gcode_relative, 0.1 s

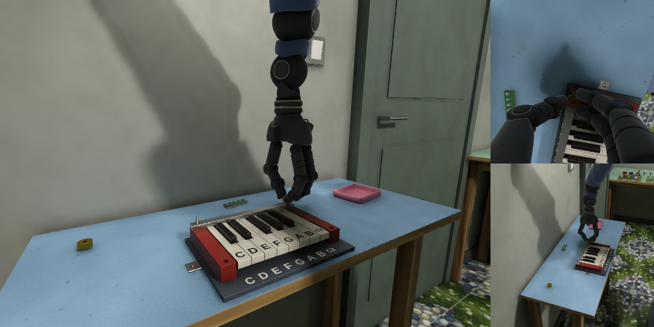R 333 -731 867, -1 -1 -100, -31 95 0, 12, tips 0 -19 176, 15 15 177, -15 16 177. Base. Camera 608 -241 1047, -33 -92 -20, -94 34 -1

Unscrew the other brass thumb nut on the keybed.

G91 G1 X0.5 Y0.5 Z0.4 A-0.1 B0.1 C10.6 S0.0
